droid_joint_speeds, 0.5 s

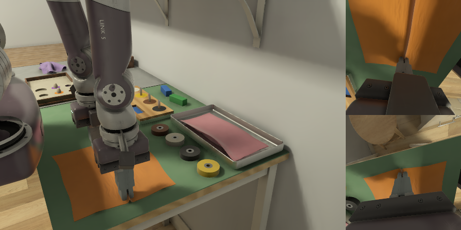R joints 10 10 43 128 14 -1 -111, 263 -227 13, 0 0 -100, -100 6 0, 2. L joints -45 15 43 107 0 15 -46, 268 -22 13, -1 1 -100, -100 2 1, 2. Torso joints 639. Base. Camera 116 -667 398, 46 78 -43, 86 -51 -1

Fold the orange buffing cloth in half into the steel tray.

[0.00, 0.39, -1.16, 0.73, -0.23, 0.04, 0.23, 0.98, 0.00, -0.22, -0.13, 0.12, -0.01, 0.23, 0.00, 0.98, 0.001, 0.000, 0.000, 0.000]
